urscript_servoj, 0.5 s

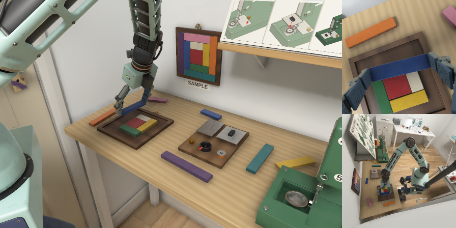R joints 8 50 51 109 -23 33 -64, 393 347 830, -15 39 -91, 93 38 1, 111. Torso joints 311. Base. Camera 202 -432 1248, 35 79 -51, 91 -42 -3
servoj([0.1379, 0.8710, 0.8885, 1.8944, -0.4000, 0.5738, -1.1118])
rq_move(50)
set_torso([0.311])
set_base([0.000, 0.000, 0.0000])

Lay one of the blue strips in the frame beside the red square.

servoj([0.1217, 0.9152, 0.8825, 1.9350, -0.4376, 0.5387, -1.1607])
rq_move(61)
